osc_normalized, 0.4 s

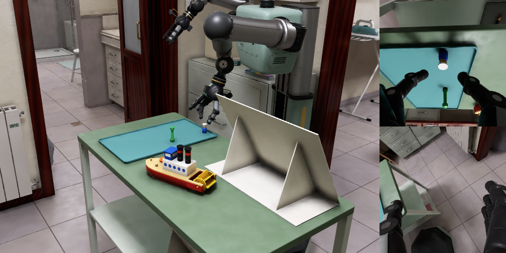R 372 -467 302, 68 4 -73, -15 -97 -20, 126, tips 0 -75 145, 23 74 147, 0 74 147, -23 74 147. L 373 133 72, 36 8 -93, -20 98 0, 47, tips 0 34 145, 23 -103 129, 0 -31 147, -23 -99 133. Base. Camera 900 1587 654, -28 -88 -37, -95 30 1

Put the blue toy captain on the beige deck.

[0.000, 0.000, 0.000, 0.000, 0.000, 0.000, -1.00, 0.000, 0.000, 0.000, 0.000, 0.000, 0.000, 0.000, 0.000, 0.000, 0.000, 0.000, 0.000, -0.005, 0.007, -0.145, 0.002, 0.003, 0.021, 0.75, 0.000, -0.085, 0.001, 0.000, 0.000, 0.000, 0.000, 0.087, 0.000, 0.000, 0.000, 0.000, 0.000, 0.000, 0.000]
